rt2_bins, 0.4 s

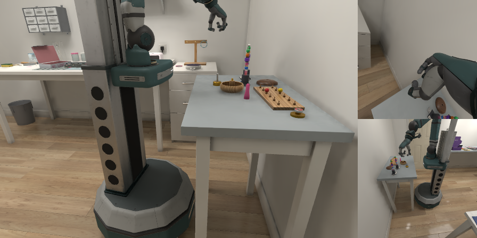R 333 342 1024, -10 9 -99, 78 62 -2, 14, tips 17 27 106, 17 67 107, 6 44 74. Base. Camera 477 -845 1033, -27 88 -39, 96 28 -3

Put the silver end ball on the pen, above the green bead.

0 78 163 118 126 115 179 218 128 128 128 128 128 128 128 128 128 128 128 128
